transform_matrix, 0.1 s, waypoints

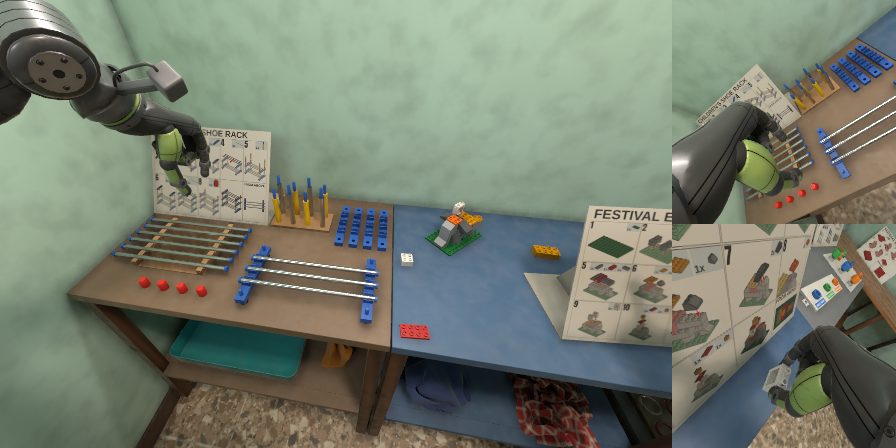R 460 -654 84, -1 0 -100, 35 -94 0, 14, tips 15 26 124, 15 67 125, 7 43 66, -10 41 59, -21 40 54. L 454 309 364, 0 1 -100, -100 1 0, 25, tips 15 -19 125, 15 -75 125, 6 -44 74, -10 -40 67, -21 -39 59. Base. Camera 105 13 598, 75 13 -65, 17 -99 0
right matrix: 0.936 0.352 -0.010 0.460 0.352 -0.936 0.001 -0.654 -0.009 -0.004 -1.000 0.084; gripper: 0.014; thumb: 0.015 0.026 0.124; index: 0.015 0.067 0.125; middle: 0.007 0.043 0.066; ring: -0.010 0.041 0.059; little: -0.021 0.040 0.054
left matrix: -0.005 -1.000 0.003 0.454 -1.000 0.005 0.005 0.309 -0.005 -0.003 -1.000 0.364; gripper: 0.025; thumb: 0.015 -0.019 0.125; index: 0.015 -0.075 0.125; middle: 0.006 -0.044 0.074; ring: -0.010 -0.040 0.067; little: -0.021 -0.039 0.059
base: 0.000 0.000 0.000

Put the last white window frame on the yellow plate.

right matrix: 0.923 0.384 -0.012 0.472 0.384 -0.923 0.002 -0.586 -0.010 -0.007 -1.000 0.109; gripper: 0.000; thumb: 0.016 0.039 0.121; index: 0.017 0.054 0.122; middle: 0.007 0.044 0.063; ring: -0.010 0.042 0.057; little: -0.021 0.041 0.052
left matrix: -0.006 -1.000 0.003 0.454 -1.000 0.006 0.009 0.310 -0.009 -0.003 -1.000 0.364; thumb: 0.015 -0.019 0.124; index: 0.016 -0.075 0.125
